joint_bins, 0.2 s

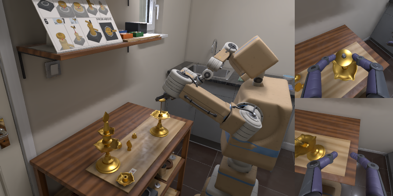R joints 131 34 -116 131 -62 -23 -96, 468 -200 1028, 70 13 -71, 18 -98 0, 33, tips 0 -25 146, 0 24 146. L joints 117 13 -100 108 -56 -25 -116, 502 2 1053, 67 -39 -63, -50 -86 0, 41, tips 0 29 146, 0 -28 146. Torso joints 459. Base. Camera 26 1028 1550, 45 -80 -40, -86 -51 4

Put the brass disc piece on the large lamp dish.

128 128 128 128 128 128 128 66 128 128 128 128 128 128 114 127 120 130 137 112 122 53 128 128 128 128 128 128 128 128 128 128
